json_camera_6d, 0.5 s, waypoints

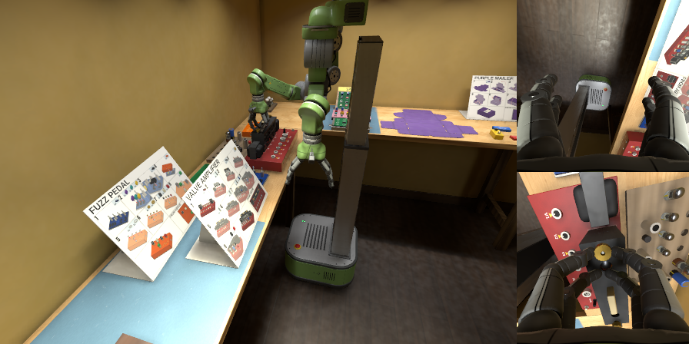R 7 -233 1426, 6 84 54, -90 -19 39, 19, tips 19 -17 146, 18 18 147, -18 10 145, -18 -9 145. L 179 27 947, 4 86 51, -98 -6 18, 126, tips 18 74 147, 18 -74 147, -18 -74 147, -18 74 147. Base. Camera 722, -4 -86 -51
{"right": {"position": [0.007, -0.233, 1.426], "rotation": [-0.433, 0.507, -0.745, -0.899, -0.190, 0.394], "gripper": 0.019, "thumb": [0.019, -0.017, 0.146], "index": [0.018, 0.018, 0.147], "middle": [-0.018, 0.010, 0.145], "ring": [-0.018, -0.009, 0.145]}, "left": {"position": [0.179, 0.027, 0.947], "rotation": [-0.184, 0.513, -0.839, -0.982, -0.059, 0.180], "gripper": 0.126, "thumb": [0.018, 0.074, 0.147], "index": [0.018, -0.074, 0.147], "middle": [-0.018, -0.074, 0.147], "ring": [-0.018, 0.074, 0.147]}, "base": [0.000, 0.000, 0.000]}

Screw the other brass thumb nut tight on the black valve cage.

{"right": {"position": [0.003, -0.233, 1.426], "rotation": [-0.259, 0.535, -0.804, -0.964, -0.096, 0.246], "gripper": 0.022, "thumb": [0.019, -0.018, 0.146], "index": [0.018, 0.019, 0.147], "middle": [-0.018, 0.011, 0.145], "ring": [-0.018, -0.011, 0.145]}, "left": {"position": [0.179, 0.027, 0.947], "rotation": [-0.184, 0.512, -0.839, -0.982, -0.059, 0.180], "gripper": 0.126, "thumb": [0.018, 0.074, 0.147], "index": [0.018, -0.074, 0.147], "middle": [-0.018, -0.074, 0.147], "ring": [-0.018, 0.074, 0.147]}, "base": [0.000, 0.000, 0.000]}
